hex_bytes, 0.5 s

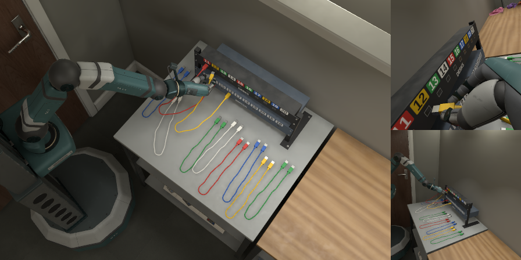R 40 1471 832, 49 47 74, 82 4 -57, 3, tips 15 34 125, 16 59 126, 7 45 62. Base. Camera 2480, -1 92 38, 100 1 0

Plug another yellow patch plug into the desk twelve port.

800800800800800800FFF800800800800800800800800800800800800
